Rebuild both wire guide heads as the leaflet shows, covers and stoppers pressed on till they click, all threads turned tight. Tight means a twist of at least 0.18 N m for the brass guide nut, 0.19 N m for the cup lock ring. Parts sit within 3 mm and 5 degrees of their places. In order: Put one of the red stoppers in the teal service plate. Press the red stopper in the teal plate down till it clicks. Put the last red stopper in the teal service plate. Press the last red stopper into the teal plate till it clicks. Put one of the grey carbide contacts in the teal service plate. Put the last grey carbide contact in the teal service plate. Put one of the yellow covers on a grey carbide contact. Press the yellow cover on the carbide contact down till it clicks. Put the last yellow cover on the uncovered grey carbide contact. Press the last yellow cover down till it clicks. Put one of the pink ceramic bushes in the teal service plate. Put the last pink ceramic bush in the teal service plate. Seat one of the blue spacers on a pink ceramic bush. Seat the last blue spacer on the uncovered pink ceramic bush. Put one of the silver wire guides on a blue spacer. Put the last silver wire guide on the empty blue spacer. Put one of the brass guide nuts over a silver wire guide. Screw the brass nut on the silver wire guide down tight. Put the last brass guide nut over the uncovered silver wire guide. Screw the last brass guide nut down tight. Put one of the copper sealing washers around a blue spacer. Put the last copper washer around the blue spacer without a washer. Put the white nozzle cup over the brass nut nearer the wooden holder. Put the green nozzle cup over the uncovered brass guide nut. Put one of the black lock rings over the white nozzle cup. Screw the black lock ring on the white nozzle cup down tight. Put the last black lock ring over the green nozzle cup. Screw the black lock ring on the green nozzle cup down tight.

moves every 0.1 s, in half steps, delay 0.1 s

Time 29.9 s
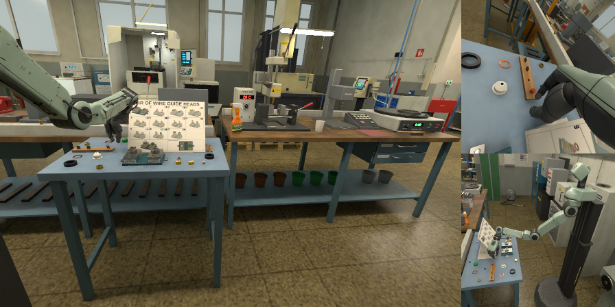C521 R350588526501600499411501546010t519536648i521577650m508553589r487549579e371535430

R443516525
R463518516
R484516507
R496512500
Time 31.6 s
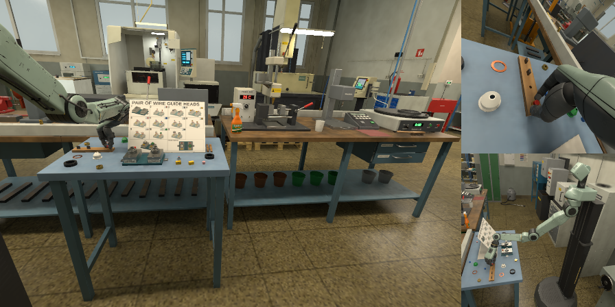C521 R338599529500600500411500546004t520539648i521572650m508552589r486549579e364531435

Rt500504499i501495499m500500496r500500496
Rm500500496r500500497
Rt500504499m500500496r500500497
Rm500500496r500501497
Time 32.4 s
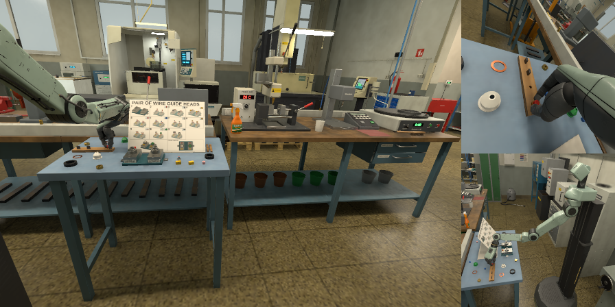C521 R338599530500600500411500546001t519541648i522570650m508553579r487550570e364531435

R502478498t501504499
R512460495500498500500
R528448491
R553448481500498500500
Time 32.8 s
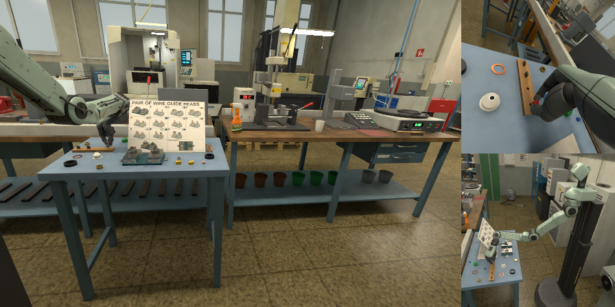C521 R340592529500600501411500546002t520541648i522570649m508554578r487551570e365532434

R579458472502496500500
R593466469
R597474471500498498500
R599480475
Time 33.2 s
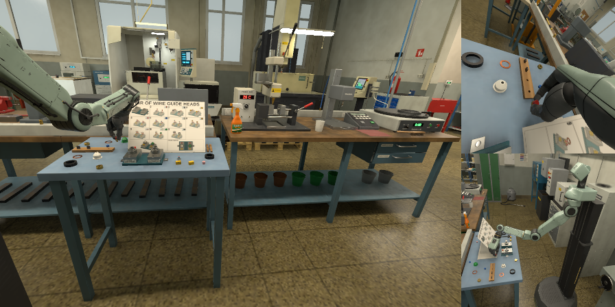C521 R357583523500600503410499544002t520541648i522570649m508554578r487551570e372536429

R599484479
R601488483
R603492485498500500500
R603496487496502500500
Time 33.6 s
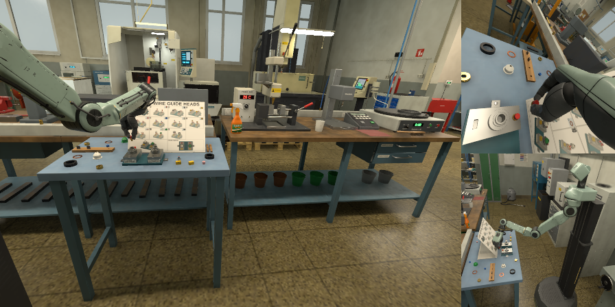C521 R379580519501600503410500544002t520541648i522570649m508554578r487551570e382535427

R602500489
R596502491498502500500
R588508492498502500500
R566522495498502500500
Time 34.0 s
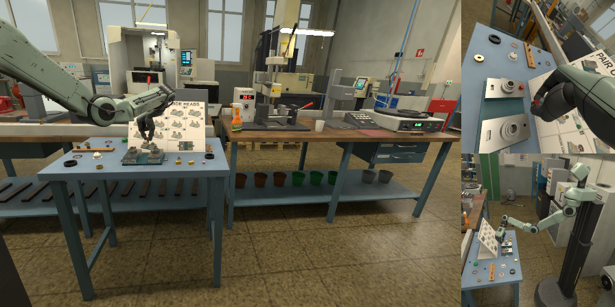C521 R401580516500600501411499545002t520541648i522570649m508554578r487551570e393530429

R544536496
R520534497
R504524500
R500514500t502505499i500496499m500500499
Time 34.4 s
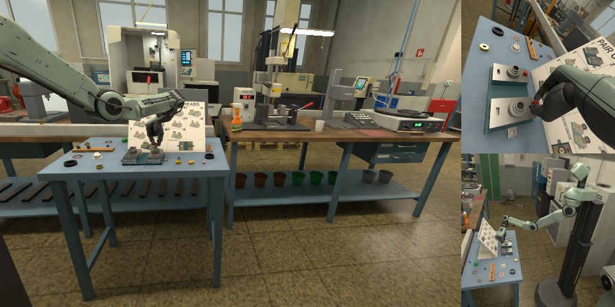C521 R409587516499600500411499546002t520541648i522570649m508554578r487551570e399525430

hold
hold
hold
hold
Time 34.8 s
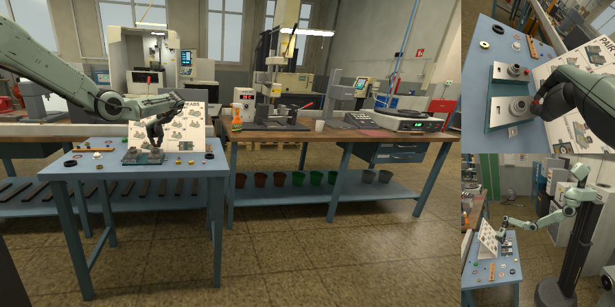C521 R410588516500600500411500546002t521541648i522570650m508554578r487551570e399525430

R500502500
R502502500
R504502500
R502504500
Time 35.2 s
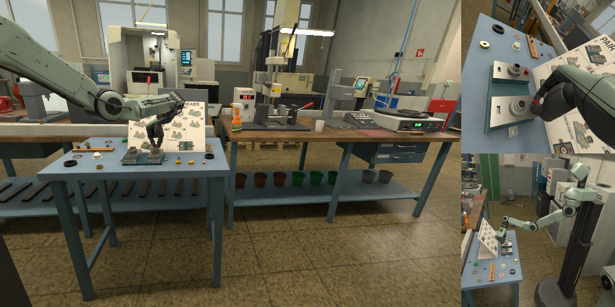C521 R410588516500600500411500546002t521541648i522570650m508554578r487551570e399525430

R500504500
R500504502
R500506502
R500508500
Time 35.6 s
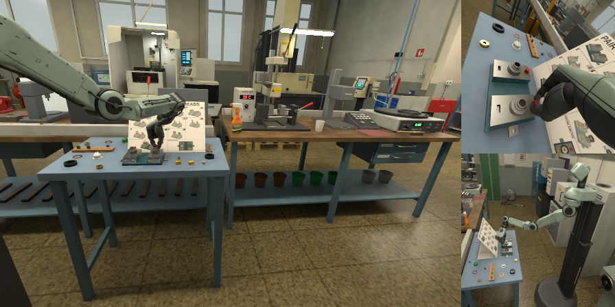C521 R410590516500600500411500546002t521541648i522570650m508554578r487551570e399525431

R500510498t499504499
R500512498
hold
hold
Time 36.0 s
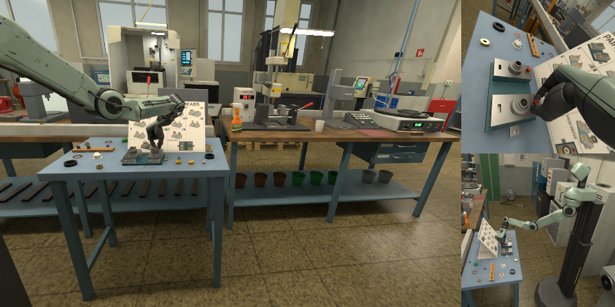C521 R410591516500600500411500546002t520541648i522570650m508554578r487551570e399525431

hold
hold
Rt500502499i500497499
Rt501500500i500499500
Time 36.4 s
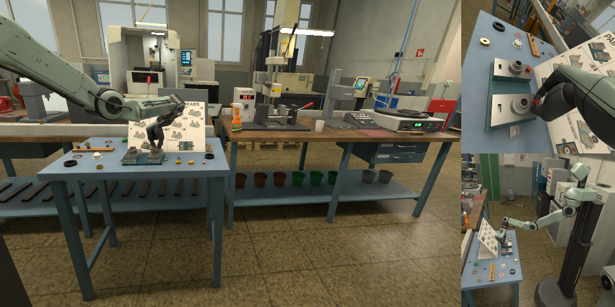C521 R410591516500600500411500546002t520541648i522570650m508554578r487551570e399525431

Rt500499500i500501500
Rt500499500
Rt500499500i500501500
Rt500498500i500501500
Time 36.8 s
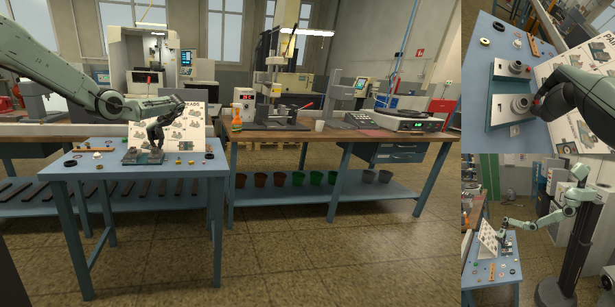C521 R410591516500600500411500546004t520540648i521572650m508554578r487551570e399525431

Rt500498500i500503500
Rt500498500
Rm500500501r500500501
Rt500498500i499502500m500501504r500499505
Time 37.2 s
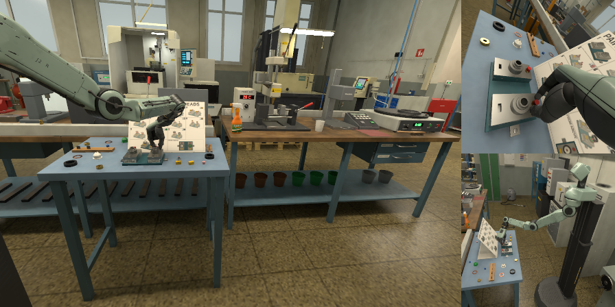C521 R410591516500600500411500546007t520538648i521575650m508554577r487551570e399525431

R500494500t500498501m500501505r500499506
R500486500m500499508r500499506
R502480498i500501500r500499505
R508476496t500499500m500500503r500499504
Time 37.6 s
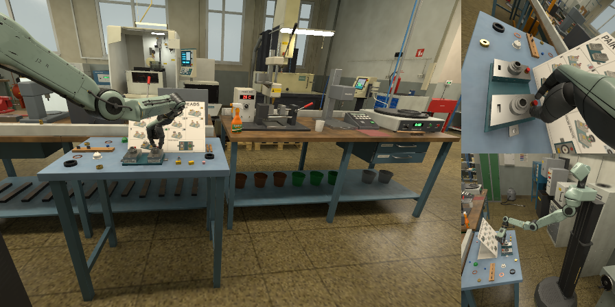C521 R410589516500600500411500546010t520536649i521577650m508553585r487549576e399525431

R516482491m500500503
R521494487
R519508489
R510520496m500500502
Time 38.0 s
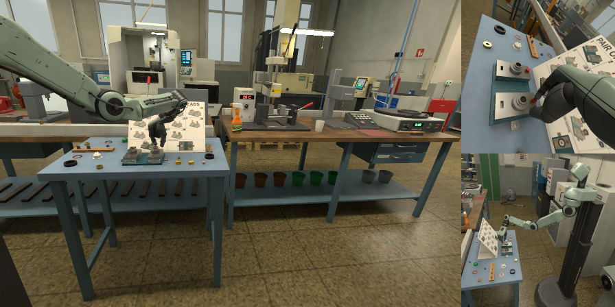C521 R414587514500600500411500546011t519535649i521577650m508553588r487548579e401525429

R502524500
R500530498498502498500
R502532500i499501501
hold
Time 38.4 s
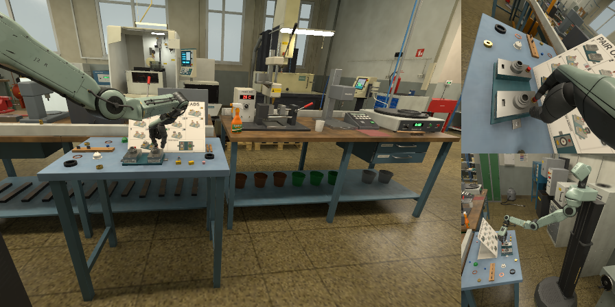C521 R414588513499600501411499546010t519535649i521576649m508553590r487548579e402524430

R504526498
R504518498i499503501
R502508500
R500496502i499502501
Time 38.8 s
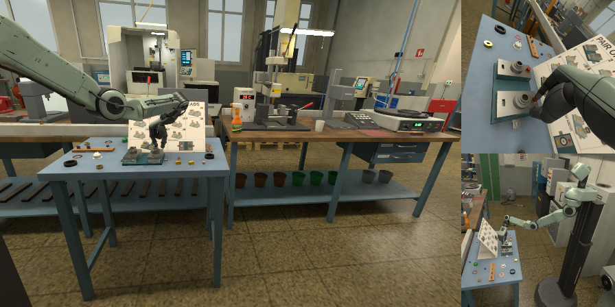C521 R414588513499600501411498546010t519535649i521577650m508553590r487548579e402524430

R492490504
R479490511
R475502511t500503500i501496499
R482518509t500504499i501493498m500500499r500500499
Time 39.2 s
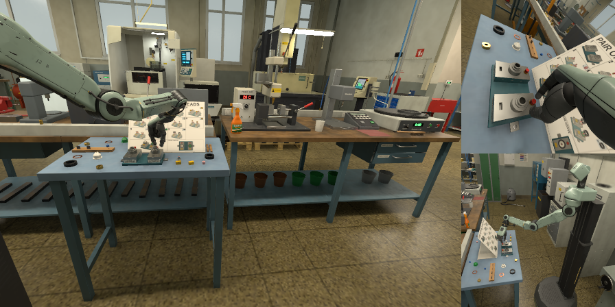C521 R412586515500600500411500546011t519535649i520579651m508553590r487548579e400525430

R494526504t500501500i501496499r500500501
R500522502t500501500i500499500r500500501
R500514500t500503499i500497499m500500499r500500499
Rt501507498i501494498m500500496r500500496
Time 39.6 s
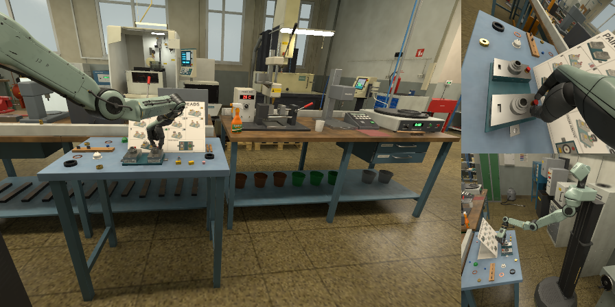C521 R410591516500600500411500546007t519538648i521574650m508553589r487548580e399524431

hold
R500500500t500502500i500497500m500500496r500500496
Rt500503500i500496500m500500496r500500497
Rm500500496r500500497
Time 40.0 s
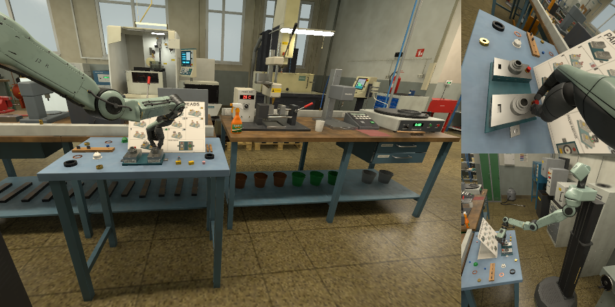C521 R410592516500600500411500546002t520541647i521572649m508553584r487548575e399525431

Rt500504499i501494498m500500496r500500497
Rt500505499m500500496r500501497
Rr500501497
Rm500500497r500501497
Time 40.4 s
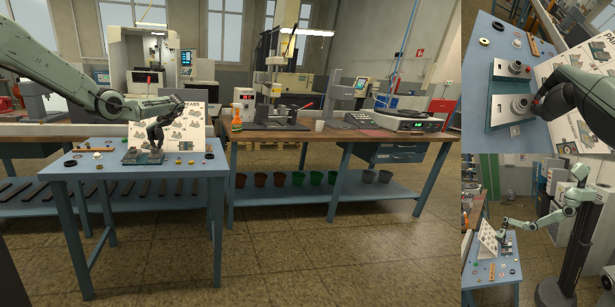C521 R410591516500600500411500546001t520542648i521571649m508553579r487549571e399525431

Ri501494499m500501497r500501497
R500498500
R500496500r500502499
R500496500
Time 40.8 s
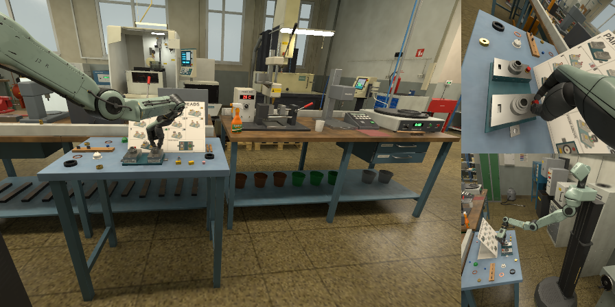C521 R410591516500600500411500546001t520542648i522571650m509554576r487550568e399525431

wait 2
Rt500503499i500496499
Rt500499500i500499500
Ri500501500
Rt500499500
Rt500499500i500501500
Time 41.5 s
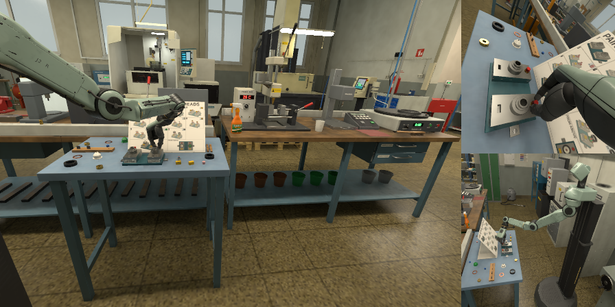C521 R410591516500600500411500546003t520541648i521572650m509554576r487552568e399525431

Ri500501500
Rt500497500i499504500
hold
Rt500497500m500499503r500498503
Rt500497501m500498505r500499506
Rm500499509r500499506
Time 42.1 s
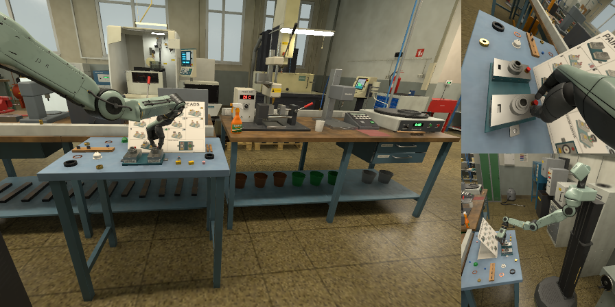C521 R410591516500600500411500546008t520538648i521577650m509554577r487551568e399525431

Rm499501506r500499507
Rm499500504r500498505
Rm500500503r500498504
Rm500500503r500499502
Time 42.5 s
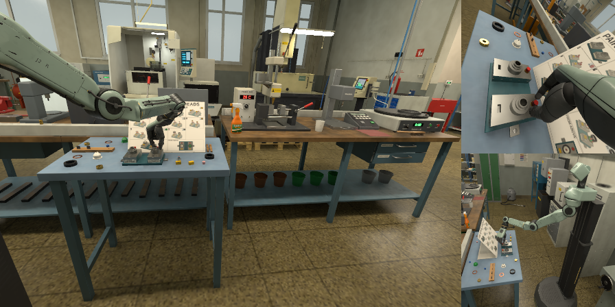C521 R410591516500600500411500546011t519535649i521577650m508553585r487549577e399525431

R500494500m500500503r500500502
R500484500m500500503
R494472496500498500500
R482462491500494500500
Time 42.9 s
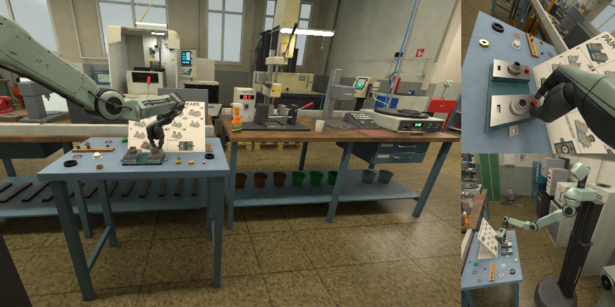C521 R410590516500600500411500546010t519535649i520577650m508552588r487548579e399525431

R459464482500488500500t500499500i500501500
R432476471500482500500
R414490462500478502500
R406496461498474502500
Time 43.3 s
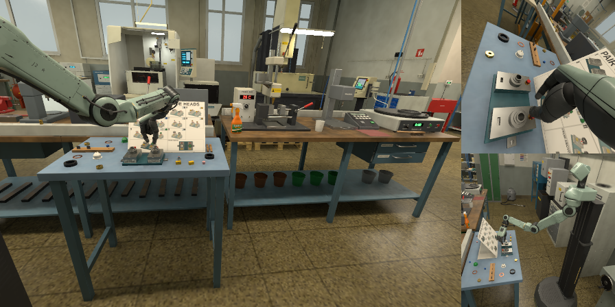C521 R404582513501600501409500540011t519535649i521578650m508552589r487548580e394531427

R404498459498472500500
R404500459500472500500
R404508459500474502500
R406518459498474502500
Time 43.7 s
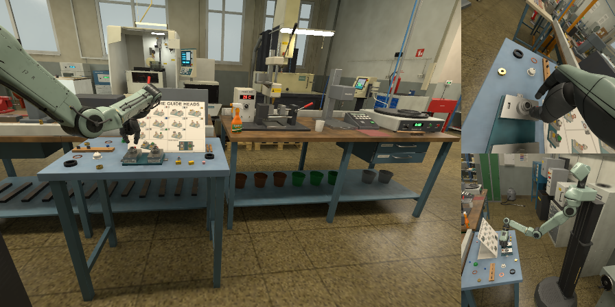C521 R381581503501600502402501519012t519534649i521578650m508553589r487548580e383539422

R414528462498476502500
R428532470498480502500
R449530479498486502500
R469520486500492500500
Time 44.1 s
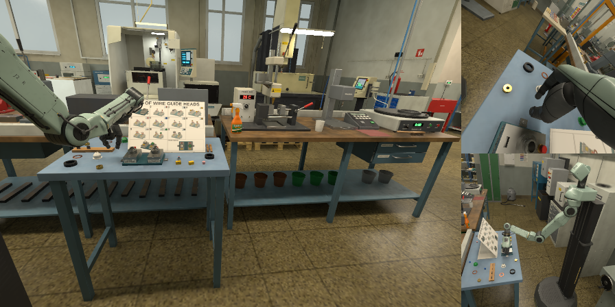C521 R364586496500600501400500504012t519534649i521578650m508553589r487548580e374545417

R484510493500494500500
hold
hold
R500500500
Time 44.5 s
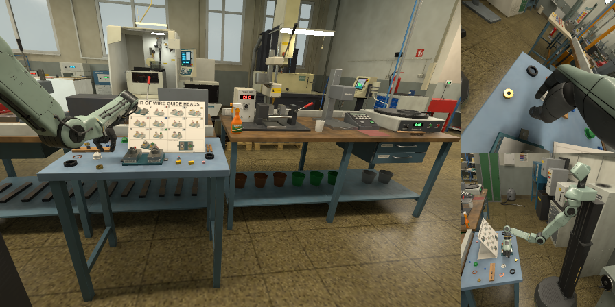C521 R358589493501600501400501497012t519534649i521578650m508553589r487548580e372546415

hold
B500500503
B500500512
B500500524
R498500500 B500500536
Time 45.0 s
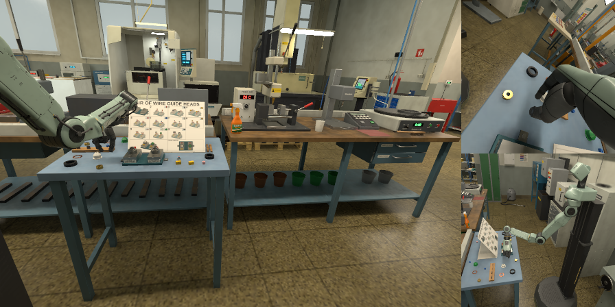C521 R355589493500600501400500496012t519534649i521578650m508553589r487548580e371546415

R496500500 B500500545
B500500552
B500500557
B500500559
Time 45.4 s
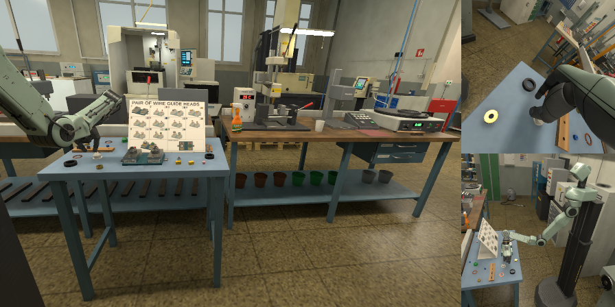C521 R338589491500600501401500485012t519534649i521578650m508553589r487548580e361546415

B500500559
B500500554
B500500547
B500500538
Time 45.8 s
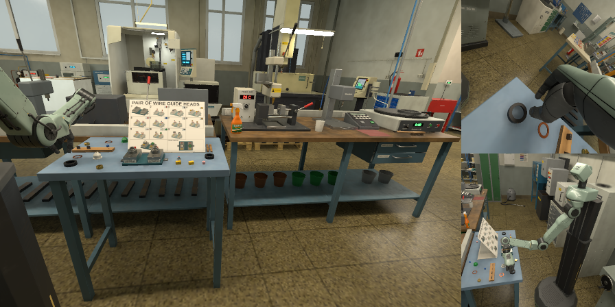C521 R312589483500600501406500467012t519534649i521578650m508553589r487548580e348546413

B500500528
R502500501 B500500516
R504500501 B503500505
B511500499
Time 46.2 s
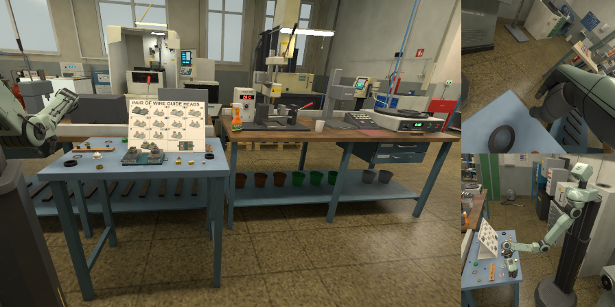C521 R297589477500600501410500457012t519534649i521578650m508553589r487548580e342546412

B523500498
B536500499
B545500500
B551500500
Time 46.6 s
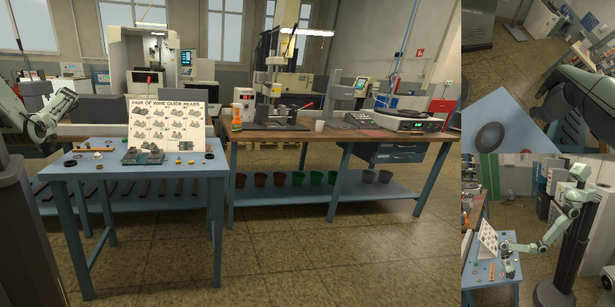C521 R293589484499600501410500457012t519534649i521578650m508553589r487548580e337546419

B552500500
B551500499
B545500499
B536500500
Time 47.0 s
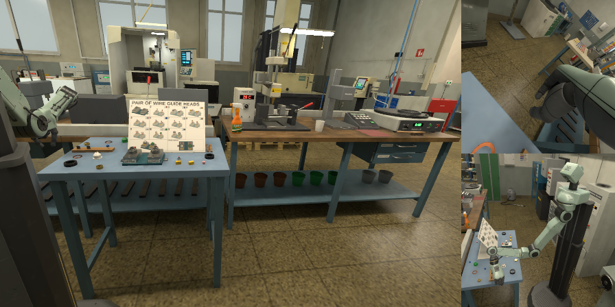C521 R279589503500600501410500457012t519534649i521578650m508553589r487548580e323546438

B524500500
B511500500
B502500496
B500500486
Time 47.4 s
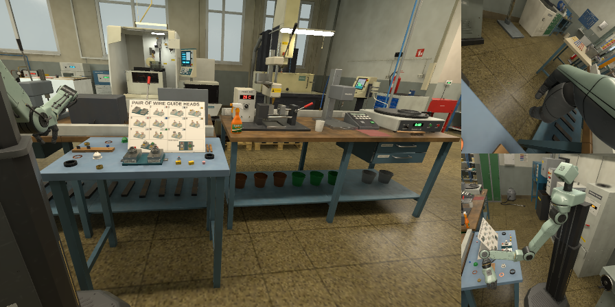C521 R272590513500600500410500457012t519534649i521578650m508553589r487548580e317546447

B500500474
B500500463
R501502504 B500500454
B500500447
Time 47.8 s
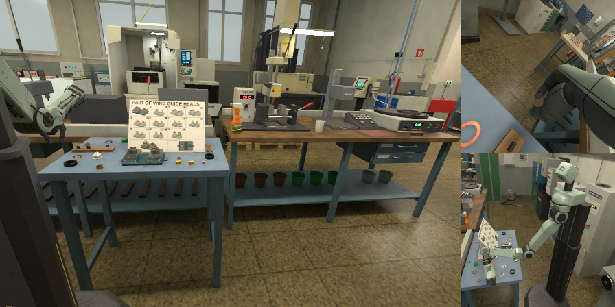C521 R282589517500600501407500464012t519534649i521578650m508553589r487548580e322546448

B499500442
R502500498 B499500440
B500500440
R500500500500502500500 B501500442
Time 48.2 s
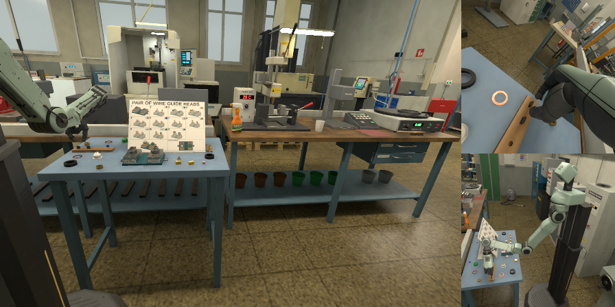C521 R308589524500600501402500481012t519534649i521578650m508553589r487548580e335546450

B500500447
B500500454
R498500498 B500500462
B500500473
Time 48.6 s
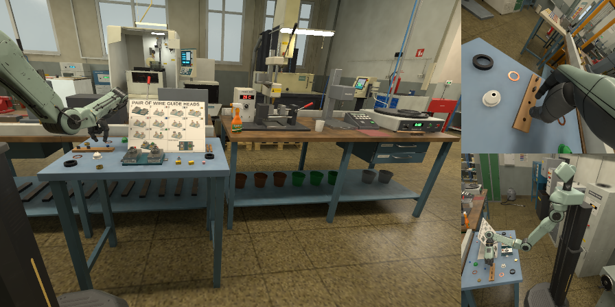C521 R333589528500600501400500498012t519534649i521578650m508553589r487548580e347546450

B500500484
R496500500500498500500
hold
hold
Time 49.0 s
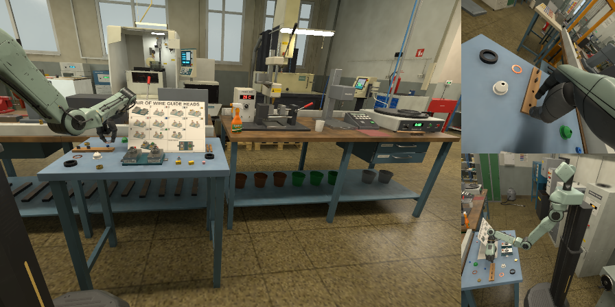C521 R341589528500600501400500503012t519534649i521578650m508553589r487548580e351546450

hold
hold
R490500499500498500500
R476500499500496500500
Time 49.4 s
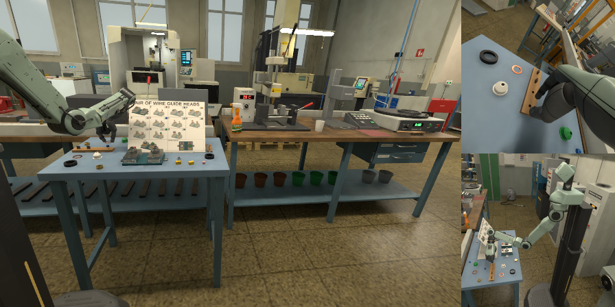C521 R340589528500600501400500502012t519534649i521578650m508553589r487548580e351546450

R456502499500492500500
R437502496500486500500
R421504496500482500500
R413506497498482500500
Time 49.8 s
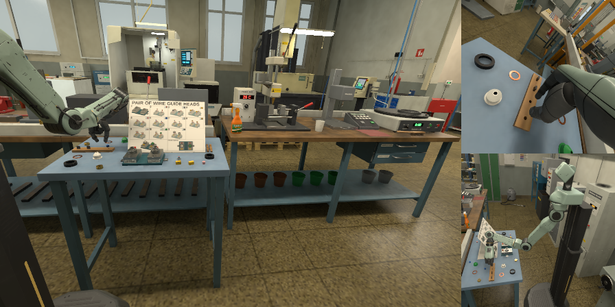C521 R329590528500600501400500494012t519534649i521578650m508553589r487548580e347546450

R423508496498484500500
R445508498500488500500
R472512499500494502500
R490514499
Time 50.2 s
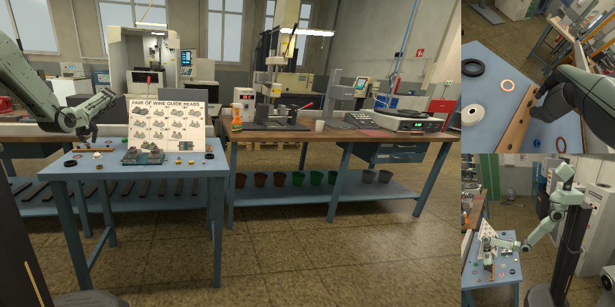C521 R314592527501600500401501483012t519534649i521578650m508553589r487548580e340546452

R498508500
R498502500
hold
hold
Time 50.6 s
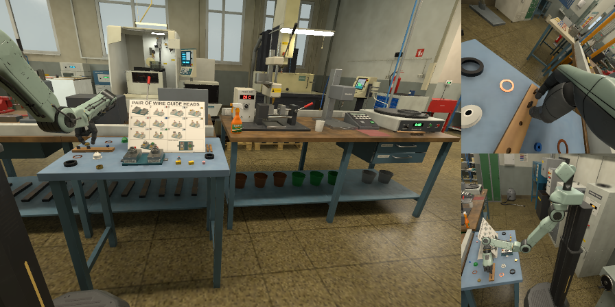C521 R313593527500600500401500483012t519534649i521578650m508553589r487548580e340546452

hold
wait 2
R500510498500498500500
R500522496t500503500i500497500
R500526496t500505499i500496499r500500499
